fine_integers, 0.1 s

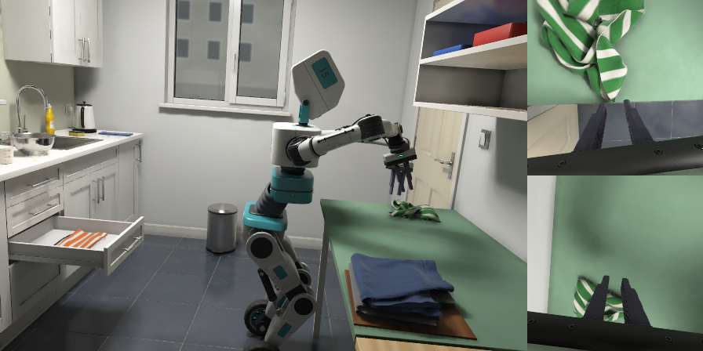R 530 -144 972, 34 0 -94, -94 1 -34, 24. L 598 215 866, -6 -10 -99, -99 -7 7, 34. Base. Camera -88 -1929 1353, 0 98 -20, 100 2 7
53006,-14366,97210,-20250,20377,-3640,2380,59785,21470,86629,22224,-20554,300,3437,0,0,0

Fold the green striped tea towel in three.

53005,-14371,97203,-20248,20372,-3623,2380,59998,20811,85130,22503,-20716,-1023,3437,-2,2,3
